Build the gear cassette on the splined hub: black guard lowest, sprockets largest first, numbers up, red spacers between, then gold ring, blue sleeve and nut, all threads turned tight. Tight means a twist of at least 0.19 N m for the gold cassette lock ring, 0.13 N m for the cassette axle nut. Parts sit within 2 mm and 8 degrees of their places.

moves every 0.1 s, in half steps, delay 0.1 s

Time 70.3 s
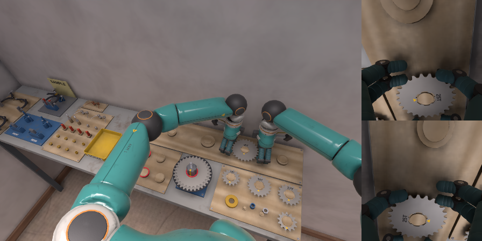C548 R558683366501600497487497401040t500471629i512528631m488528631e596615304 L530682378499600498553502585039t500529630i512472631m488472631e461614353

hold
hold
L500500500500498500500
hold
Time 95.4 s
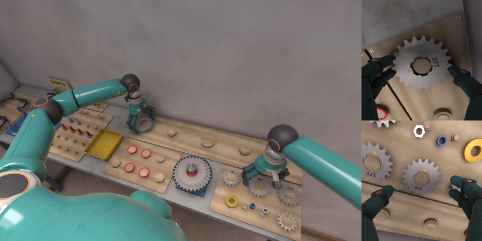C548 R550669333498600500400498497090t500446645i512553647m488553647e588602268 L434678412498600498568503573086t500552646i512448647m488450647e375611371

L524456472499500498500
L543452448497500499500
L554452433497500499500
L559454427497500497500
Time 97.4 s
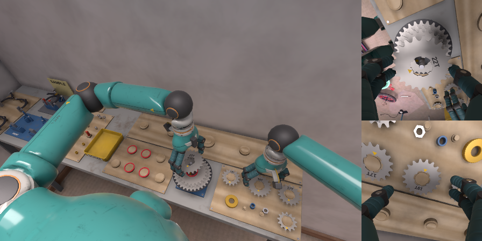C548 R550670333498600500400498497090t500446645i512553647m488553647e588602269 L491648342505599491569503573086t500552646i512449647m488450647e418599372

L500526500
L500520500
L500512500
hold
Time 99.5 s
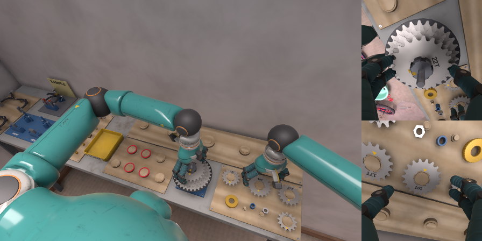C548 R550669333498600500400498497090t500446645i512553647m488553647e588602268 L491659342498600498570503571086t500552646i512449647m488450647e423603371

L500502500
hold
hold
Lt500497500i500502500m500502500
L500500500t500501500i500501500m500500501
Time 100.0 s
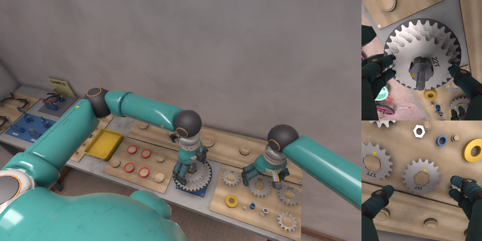C548 R550669333498600500400498497090t500446645i512553647m488553647e588602268 L491660342498600498570503571086t500552646i512449647m488450647e423604371

Lt500502500i500498500m500498500
Lt500503500i500497500m500497500
Lt500504500i500496500m500496500
Lt500506500i500494500m500494500
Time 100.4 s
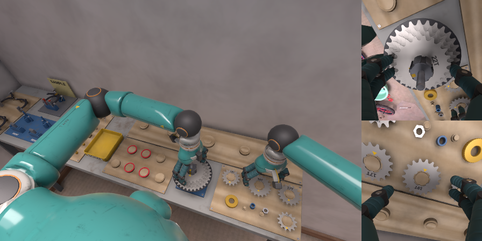C548 R550669333498600500400498497090t500446645i512553647m488553647e588602268 L491660342498600498570503571091t500555646i512446647m488447647e423604371

hold
Lm500496499
hold
hold
L500488500
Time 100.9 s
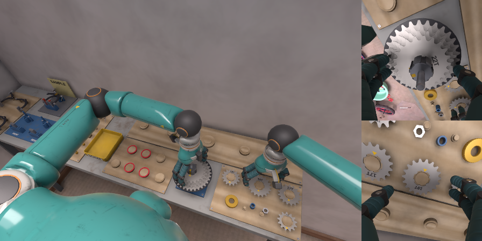C548 R550669333498600500400498497090t500446645i512553647m488553647e588602268 L491660342498600498570503571101t500560646i512441647m488442647e423604371

L500468500
L498442501
L492420501501498502500
L469426507501490502500
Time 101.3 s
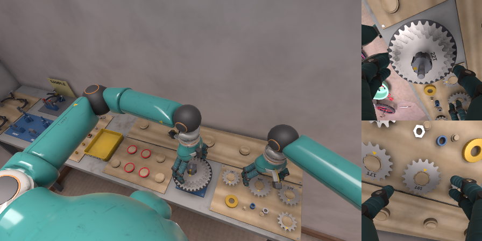C548 R550669333498600500400498497090t500446645i512553647m488553647e588602268 L491653342498600498570503571101t500560646i512441647m488441647e423600371

L431456515500482500500
L406484522499476498500
L400500524500474500500
L407520519500476500500
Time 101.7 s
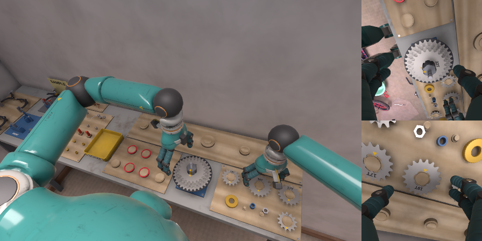C548 R550670333498600500400498497090t500446645i512553647m488553647e588602268 L478642344499600498561502579102t500560646i512441647m488441647e411594374

L416548516500478500500
L425568515501482502500
L429576515501484502500
L435576515500484500500
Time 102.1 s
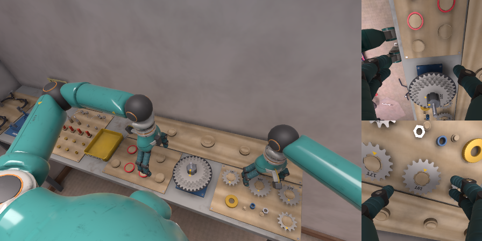C548 R550670333498600500400498497090t500446645i512553647m488553647e588602268 L459652348499600499547502588102t500560646i512441647m488441647e390599375

L439574514502486499500
L448562510502488499500
L462546507500492500500
L476528505500494500500
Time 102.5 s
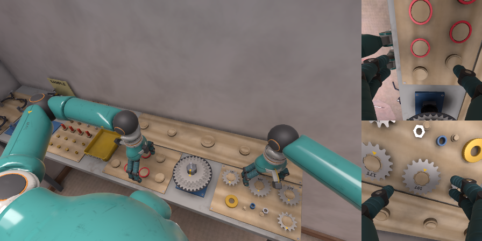C548 R550669333498600500400498497090t500446645i512553647m488553647e588602268 L446667351500600499537501593102t500560646i512441647m488441647e374607371

hold
L498502501
hold
hold
L500504500t500489500i500508500m500509500
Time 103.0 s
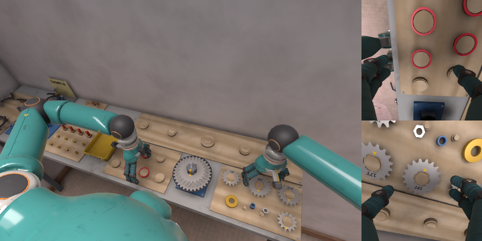C548 R550669333498600500400498497090t500446645i512553647m488553647e588602268 L442671352500600499534501594102t500560646i512441647m488441647e370609370

L502508499t500486500i500511500m500512500
L502512499i500511500m500512500
L500512500i500511496m500512495
L501510502i500511492m500512490
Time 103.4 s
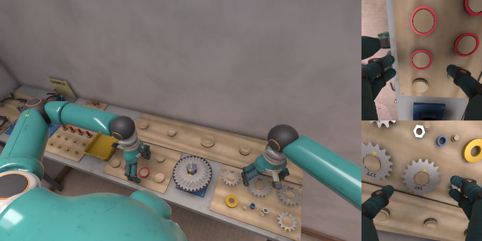C548 R550669333498600500400498497090t500446645i512553647m488553647e588602268 L443672352500600499534501594079t500548646i512451647m488452647e370610370

L501510502t500497497i500513485m500513485
L500512500t500494493i500511487m500507491
L500512500t500492490i500504493m500503494
L500510500498500501500t500489487i500502498m500502498
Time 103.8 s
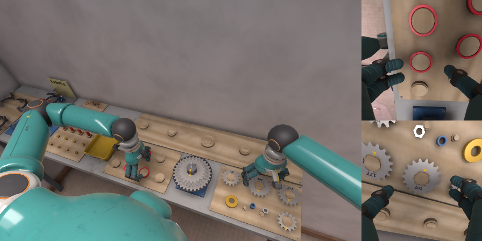C548 R550669333498600500400498497090t500446645i512553647m488553647e588602268 L443675352500600499534501594058t500543643i512468633m488468633e370611369

L500510500t500492496m500501499
L500514500t500502501m500501499
L500516500t500501499
L498522501t500498495
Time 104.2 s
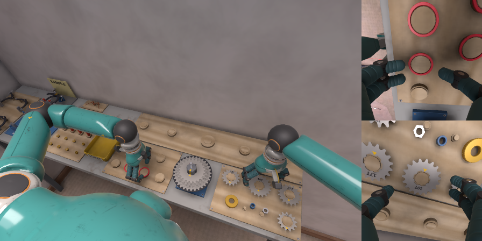C548 R550669333498600500400498497090t500446645i512553647m488553647e588602268 L443678352499600498534502594048t500534634i512469631m488469631e371613369

L500526500t500498498i500501499m500501500
L500518500t500498500i500503498m500503499
Lt500501500i500500499m500501500
Lt500498499i500501500m500501500
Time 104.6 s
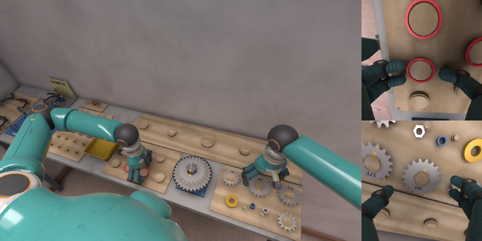C548 R550669333498600500400498497090t500446645i512553647m488553647e588602268 L443682352499600498534502594046t500533632i512470630m488470630e371616369

Lt500499498i500499501m500498501
Lt500497499i500504501m500504501
Lt500490499i500511500m500511500
L503498501t500488500i500511500
Lt500497499i500500499m500500499
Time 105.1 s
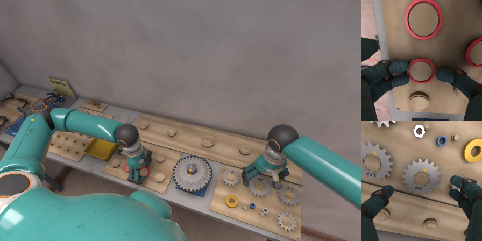C548 R550669333498600500400498497090t500446645i512553647m488553647e588602268 L442682352499600498534502594035t500527630i512476631m488476631e370616369

Lt500498498i500500498m500501498
Li500501498
L500500500t500497499i500504499m500503499
L500494500
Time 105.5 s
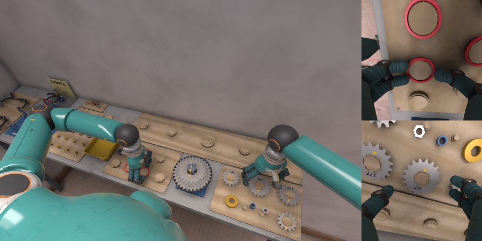C548 R550670333498600500400498497090t500446645i512553647m488553647e588602268 L443682352499600498534502594034t500526629i512474630m488475631e371616369

L500486500t500497499
L502474499i500503499
L508460499
L530444495e535466515
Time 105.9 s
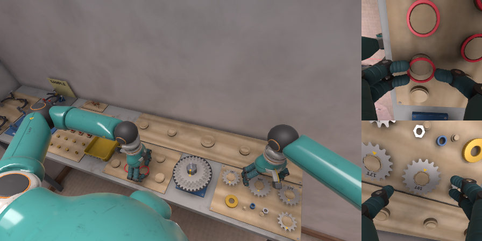C548 R550669333498600500400498497090t500446645i512553647m488553647e588602268 L443678352500600499534502594034t500527630i512475631m488475631e371614369

L552430490
L567424486
L573424484
L574422486
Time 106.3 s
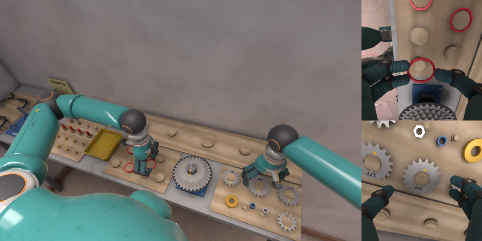C548 R550670333498600500400498497090t500446645i512553647m488553647e588602268 L455662350499600499534502594034t500527630i512475631m488475631e382607373

L574424486
L577430484
L583438482
L593462481500500500500
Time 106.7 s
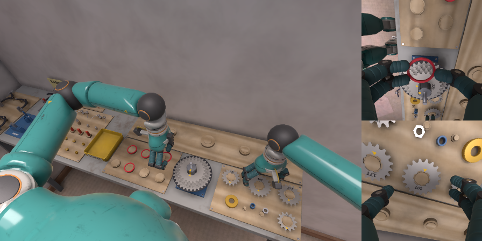C548 R550669333498600500400498497090t500446645i512553647m488553647e588602268 L472646346499600499534502594034t500527630i512475631m488475631e401598375

L595492480
L574526486
L542552493
L516552498
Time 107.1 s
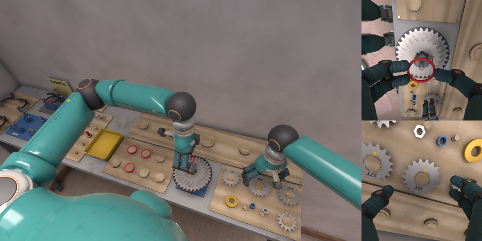C548 R550670333498600500400498497090t500446645i512553647m488553647e588602268 L490647343498600499534502594034t500527630i512475631m488475631e421596371

L504536501
L500526500
L499522498
L499512498
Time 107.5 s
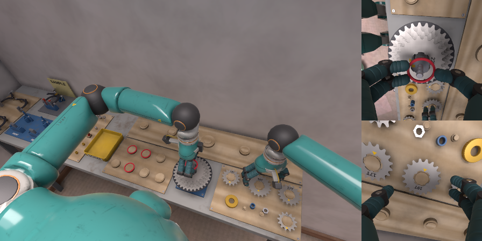C548 R550669333498600500400498497090t500446645i512553647m488553647e588602268 L491655342499600499534502594034t500527630i512475631m488475631e423601371

L500504500
hold
hold
R498516501 L497502499504500499500
R497534503497498499500 L497506499508500497500
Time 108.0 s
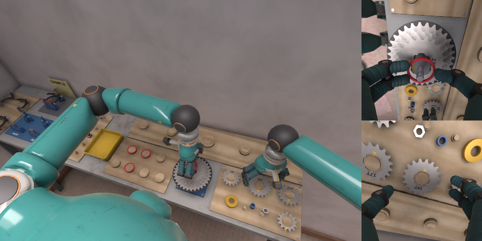C548 R550670333498600500400498497090t500446645i512553647m488553647e588602268 L491656342499600499534501594034t500527630i512475631m488475631e422602371

R499538503 L500506500
R499536503497498499500 L500506500502500499500
R498532501 L500506500
R498526501 L499506498
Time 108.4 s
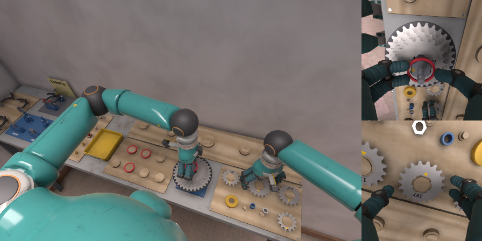C548 R549678334498600498400498495090t500446645i512553647m488553647e588606271 L491657342501600502534498594034t500527630i512475631m488475631e422602371

R500514500 L500508500
L500510500
L500512500
L500516500
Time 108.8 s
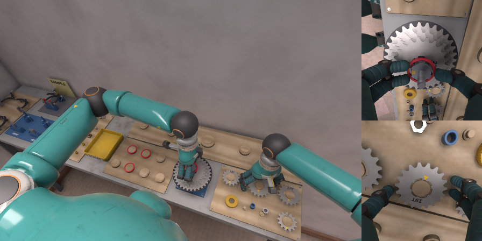C548 R549681333499600498400498495090t500446645i512553647m488553647e587608271 L491659342501600502534498594034t500527630i512475631m488475630e422603371

L500516500
L500514500
L500510500
hold
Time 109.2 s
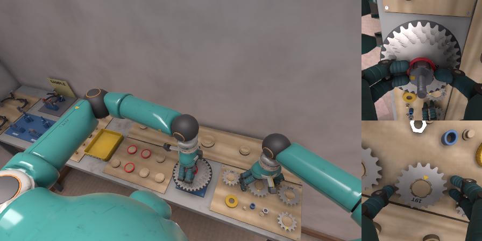C548 R549680333499600498400498495090t500446645i512553647m488553647e587608271 L491662342501600502534498594034t500527630i512475631m488475630e422605371

L500502500
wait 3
Rt500510500i500493499m500493499 Lt500498499i500501500m500501500
R501500502t500513500i500490499m500489499 Lt500499500i500501500m500501500
Ri500489500m500488500 Lt500502500i500498500m500498500
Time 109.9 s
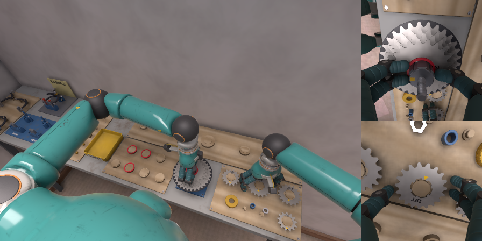C548 R549680333499600498400498495086t500448645i512551647m488551647e587608271 L491663342501600502534498594034t500527630i512475631m488475631e422605371

Rt500495500i500495500m500494500 Lt500503500i500497500m500497500
R500498500t500497500i500498500m500498500 Lt500505500i500495500m500495500
Rt500503500i500498500m500498500
Rt500504500i500497500m500498500 Lm500497500
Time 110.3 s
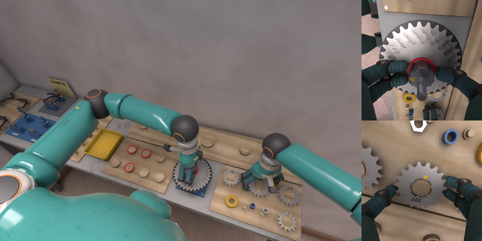C548 R549680334499600498400498495077t500450646i512544647m488543646e587608271 L491663342501600502534498594040t500529630i512472631m488473631e422605371

Rt500506500i500494500m500494500
Rt500506500 L500488500
Ri500494500 L500470500
R500498500 L500446500
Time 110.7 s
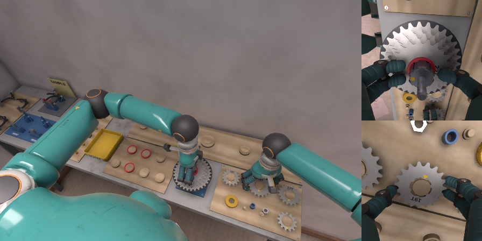C548 R549680334498600498400498495074t500452646i512543647m488542647e587608271 L491662342501600502534498594045t500532630i512470631m488470631e422605371

R500492500 L498422501
R500482500 L484420510
R500472500 L458438526
R484460502 L435466543498500501500
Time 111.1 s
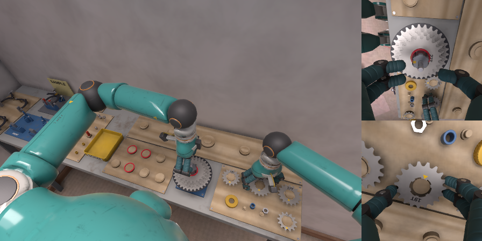C548 R549678334498600498400498495074t500452646i512543647m488542647e588607271 L489647343501600502534497594045t500532630i512470631m488470631e421596371

R459444504503500501500 L422496550
R440438505504500501500 L422524550498500501500
R428434507504500501500 L426542548
R422434509504502501500 L429552545499500503500
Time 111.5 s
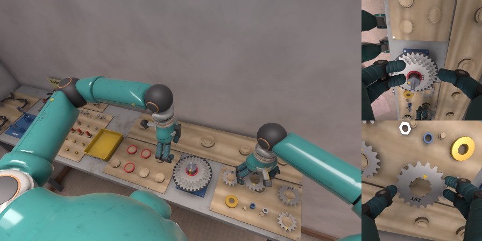C548 R542667334498600500400498495074t500452646i512543647m488542647e587603274 L474645353501600501534499594045t500532630i512470631m488470631e403596375

R422436507503502501500 L433556544
R422436507503500501500 L433556544498500501500
R420436508504500501500e471474562 L431556544
R416444509505500502500e465474566 L433556544
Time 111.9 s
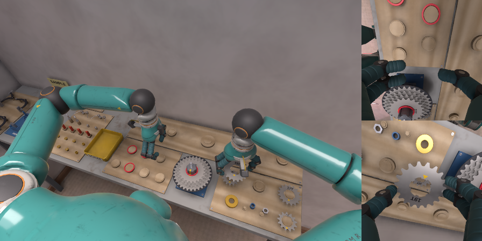C548 R525653337499600504400499496074t500452646i512543647m488542647e583600286 L458657363500600500534500594045t500532630i512470631m488470631e385603374

R410458510e457482573 L434554541
R405476509503500501500 L447546534
R400490511 L461530527
R416514509 L478518515
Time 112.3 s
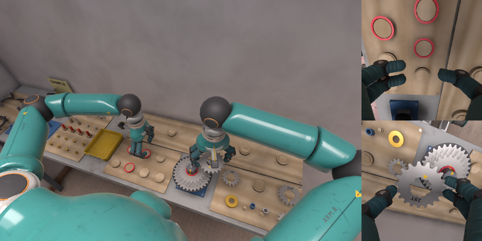C548 R505643339498600507400499496074t500452646i512543647m488542647e573596302 L445668372500600499534501594045t500532630i512470631m488470631e370607370

R443538506503502501500 L491508505
R471546502
R490538502
R498528501
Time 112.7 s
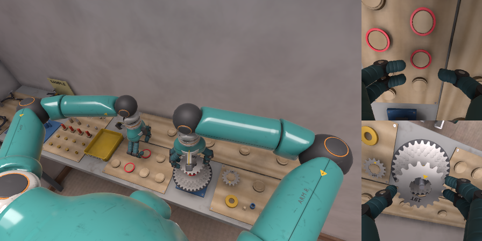C548 R492650341499600509400499497074t500452646i512543647m488542647e564600313 L442671374500600499534500594045t500532630i512470631m488470631e367608369

R500522500
R500516500
hold
hold
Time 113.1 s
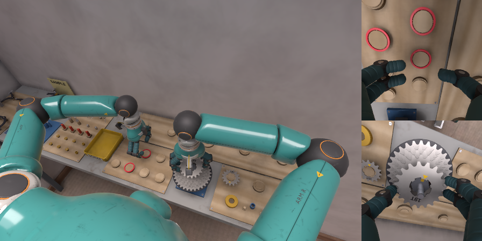C548 R491655341498600509400498497074t500452646i512543647m488542647e564603313 L442671374500600500534500594045t500532630i512470631m488470631e368607369

hold
R501502502500496500500 L500518500498500501500
R501504502500492500500 L500534500
R500506500500494500500 L500540500
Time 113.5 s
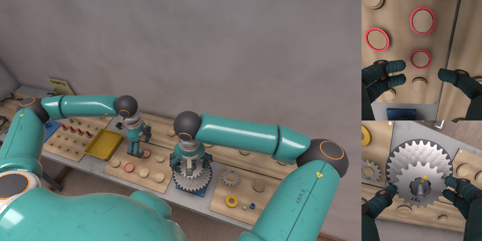C548 R491655341498600509400498496074t500452646i512543647m488542647e564603312 L442672374500600499534501594045t500532630i512470631m488470631e368608369

R500506500 L500536500
R501504502 L500532500
R499502504497500499500 L500526500
R499502504489500500500 L500514500
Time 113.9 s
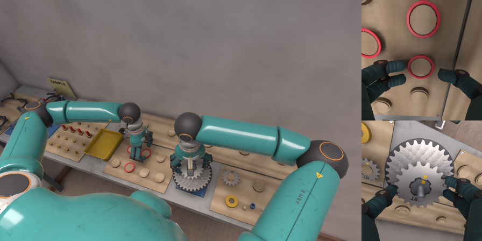C548 R491656341498600509400498493074t500452646i512543647m488542647e564604312 L442680374500600499534501594045t500532630i512470631m488470631e368613369

R499504504483500500500
R501504502487500498500
R502506499 L500500500
R500512500
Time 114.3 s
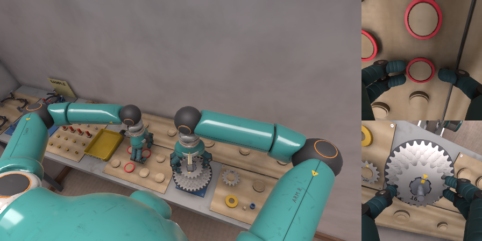C548 R491657341498600500400498493074t500452646i512543647m488542647e562604314 L442682374500600499534501594045t500532630i512470631m488470631e368614368

R500518500
R500512500
hold
R500500500
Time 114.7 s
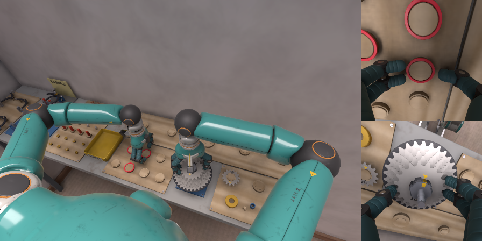C548 R491660341499600499400499493074t500452646i512543647m488542647e562606314 L442682374500600499534501594045t500532630i512470631m488470631e368614368

hold
Rt500505500i500496500m500497500 Lt500498500i500504500m500504500
Rt500502500i500499500m500499500 Lt500490500i500512500m500512500
Rt500499500i500501500m500501500 Lt500490500
Rt500498500i500502500m500502500 Lt500498499i500500499m500500499
